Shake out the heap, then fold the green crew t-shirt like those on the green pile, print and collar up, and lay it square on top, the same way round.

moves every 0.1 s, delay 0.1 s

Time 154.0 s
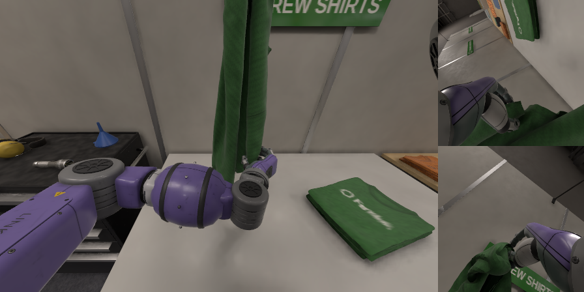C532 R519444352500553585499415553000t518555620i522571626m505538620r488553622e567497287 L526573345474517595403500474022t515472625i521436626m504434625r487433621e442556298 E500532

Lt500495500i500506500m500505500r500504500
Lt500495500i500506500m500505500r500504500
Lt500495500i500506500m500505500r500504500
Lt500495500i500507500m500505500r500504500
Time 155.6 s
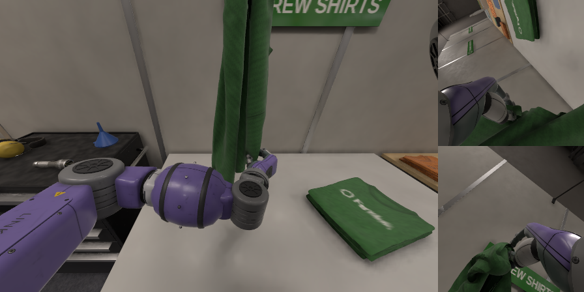C532 R519444352500553585499415553000t518555620i522571626m505538620r488553622e567497287 L526573345474517595403500474000t513459625i522450626m501449625r487453621e442556298 E500532

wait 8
R509501501 L497492496498500497500
R520502502499500500500 L494483492496499493500
R530504504498500500500 L491474489494498490500
R537505505498500501500 L488468488493498487500e488490500
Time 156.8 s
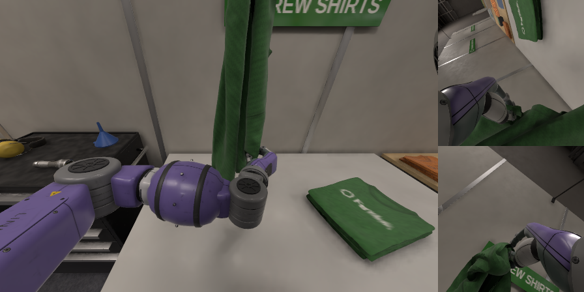C532 R525444353500553585499416553000t518555620i522571626m505538620r488553622e571499287 L525569343475523594404505473000t513459625i522450626m501449625r487453621e439554298 E500532

R536507505498500501500 L486466489493498486500e486488500
R533508503498500500500 L484465492493497486500
R528509502497500500500e520507494 L482465495493497487500
R524510501497500500500 L480465498492498487500
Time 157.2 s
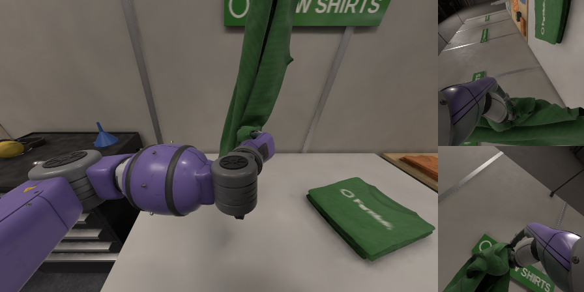C532 R539448354500556583500417556000t518555620i522571626m505538620r488553622e580503285 L518554338478538590408522468000t513458625i522450626m501449625r487453621e432549297 E500532

R522512500497500500500 L475465501493498487500
R521514500496500500500 L470465503493497487500
R520516500496500500500 L467466505493497487500e470487490
R519517500496500500500 L465466505493498487500t506465482
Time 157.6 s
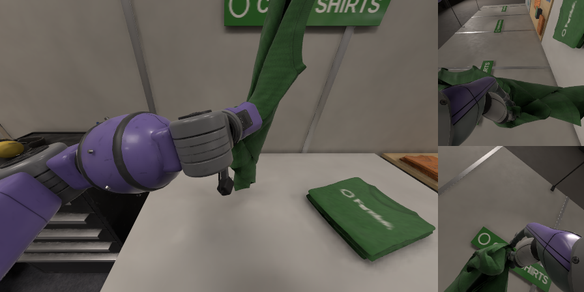C532 R548453354500560580500420560000t518555620i522571626m505538620r488553622e586506283 L509541338483550585413534463000t513458625i522450626m501449625r487453621e425546295 E500532

R518519500496500500500 L461464506493498487500
R517520499496500500500 L462465506493498487500
R515522499496500500500 L462464507493497487500
R514523499496500500500 L465465507493497487500
